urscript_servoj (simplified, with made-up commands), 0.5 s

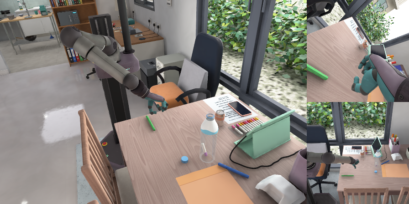R joints 35 67 53 104 -29 13 -77, 531 159 137, 30 2 -95, 2 100 3, 15, tips 17 26 107, 17 68 108, 7 43 74, -10 40 66, -21 39 59. Torso joints 743. Camera 1396 -120 780, -82 24 -53, 33 94 -8
servoj([0.6055, 1.1607, 0.9286, 1.8237, -0.5094, 0.2191, -1.3519])
rq_move(215)
set_thumb([0.017, 0.026, 0.107])
set_index([0.017, 0.068, 0.108])
set_middle([0.007, 0.043, 0.074])
set_ring([-0.010, 0.040, 0.066])
set_little([-0.021, 0.039, 0.059])
set_torso([0.743])

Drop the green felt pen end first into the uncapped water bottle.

servoj([0.6131, 1.3409, 0.8327, 1.7412, -0.4596, 0.4222, -1.4057])
set_index([0.017, 0.069, 0.108])
set_little([-0.021, 0.039, 0.058])
